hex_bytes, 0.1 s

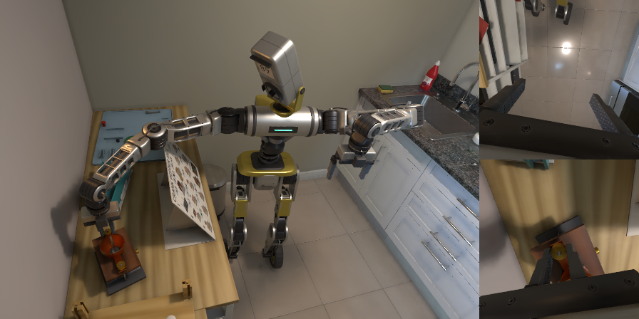R -388 924 637, 0 100 0, 94 0 34, 24. L 429 703 758, 0 100 0, 100 0 10, 110. Base. Camera 1047, 5 66 75, 100 -8 0

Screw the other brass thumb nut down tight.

800800800800800800DCC800800800800800800000800800800
